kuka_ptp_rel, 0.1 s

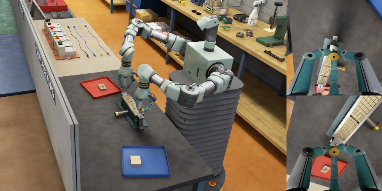R joints 112 28 -112 100 -99 90 -149, 500 -127 121, 0 0 -100, 99 14 0, 21, tips 0 -18 145, 16 9 145, -16 10 145. L joints 96 33 -88 103 -123 115 82, 491 144 122, 0 0 -100, 63 77 1, 20, tips 0 17 145, 16 -9 145, -16 -10 146. Torso joints 302. Base. Camera 1085 1528 1109, -34 -79 -51, -93 35 7

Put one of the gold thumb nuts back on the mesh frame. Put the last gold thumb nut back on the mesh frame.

R: PTP_REL {A1 -0.35, A2 -0.08, A3 -0.06, A4 0.08, A5 -0.22, A6 -0.32, A7 0.34}
R: GRIP(6.0)
L: PTP_REL {A1 -0.37, A2 -0.09, A3 -0.08, A4 -0.11, A5 -0.21, A6 -0.30, A7 0.12}
L: GRIP(6.1)
